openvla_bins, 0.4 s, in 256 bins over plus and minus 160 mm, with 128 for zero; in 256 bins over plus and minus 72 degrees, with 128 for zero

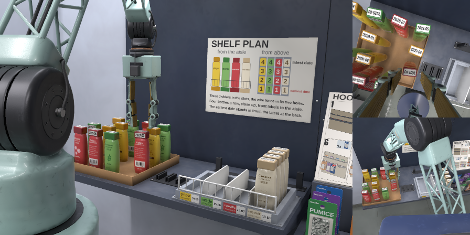R -125 13 1297, 0 99 17, 92 7 -38, 62. Base. Camera 453, 2 -98 -18

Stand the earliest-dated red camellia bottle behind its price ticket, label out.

125 128 130 128 128 128 89 128 128 128
